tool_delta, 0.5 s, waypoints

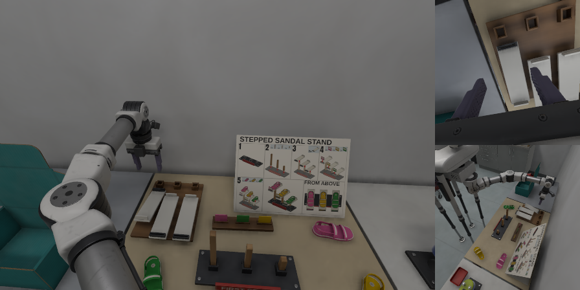R -256 499 602, 1 100 -1, 99 -1 -11, 69. Base. Camera 671, 0 56 83, 100 0 0

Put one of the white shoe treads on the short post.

R440505619500481498493 B500500500
